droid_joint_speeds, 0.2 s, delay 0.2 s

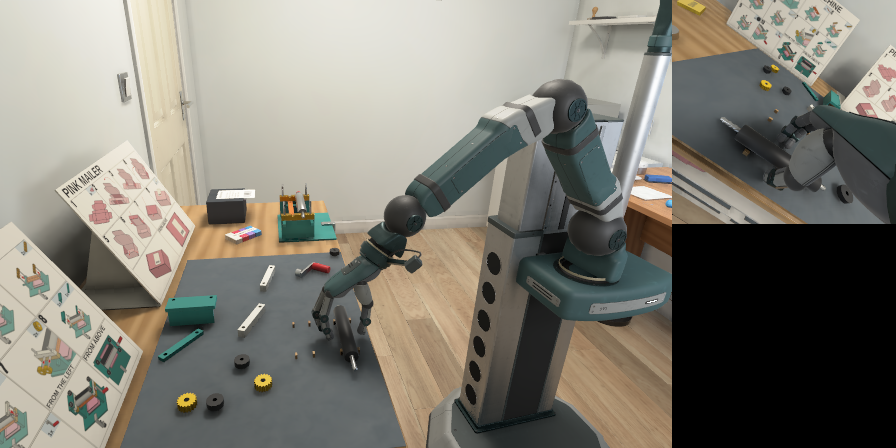R joints 84 28 99 15 16, 144 -615 30, 16 -2 -99, -12 -99 0, 45, tips 15 17 124, 24 77 126, 6 77 125. Torso joints 470. Base. Camera 783 -807 527, -89 24 -39, 25 97 1

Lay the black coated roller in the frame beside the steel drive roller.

[0.00, 0.00, 0.00, 0.00, 0.00, 0.78, 0.002, 0.048, 0.000, 0.000, -0.050, 0.000, 0.000, -0.047, 0.000, 0.000, 0.000, 0.000, 0.00]
